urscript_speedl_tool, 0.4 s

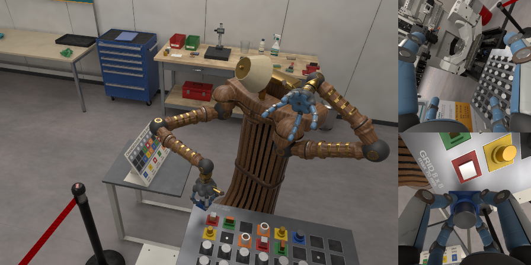R 72 1335 1090, 0 100 0, -98 0 -19, 48, tips 0 -34 178, 35 0 178, 0 33 178, -33 0 177. L 399 691 1008, -58 28 -76, -73 22 64, 195, tips 0 110 179, 110 0 179, 0 -110 179, -110 0 179. Base. Camera 2346, 2 61 79, 100 -3 0

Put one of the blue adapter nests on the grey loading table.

speedl(in_tool([-0.118, 0.205, 0.002, 0.00, 0.01, 0.35]), a=5) # right
rq_move(212) # right
set_thumb([0.000, 0.000, 0.000]) # right
set_index([0.000, 0.000, 0.000]) # right
set_middle([0.002, -0.001, 0.002]) # right
set_ring([-0.002, -0.002, 0.002]) # right
speedl(in_tool([0.000, -0.001, 0.000, 0.00, 0.00, 0.00]), a=5) # left
rq_move(0) # left
set_thumb([0.000, 0.000, 0.000]) # left
set_index([0.000, 0.000, 0.000]) # left
set_middle([0.000, 0.000, 0.000]) # left
set_ring([0.000, 0.000, 0.000]) # left
set_base([0.000, 0.000, 0.000])
